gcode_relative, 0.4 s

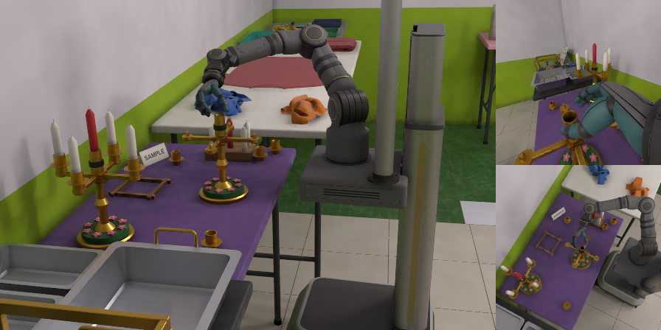R 410 193 980, -59 51 -62, 62 78 5, 46, tips 13 10 104, 20 68 105, 6 69 105. Camera -139 1783 1460, 26 -89 -36, -96 -27 -4

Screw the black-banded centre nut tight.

G91 G1 X0.5 Y0.4 Z12.6 A-0.8 B-13.3 C21.1 S47.9
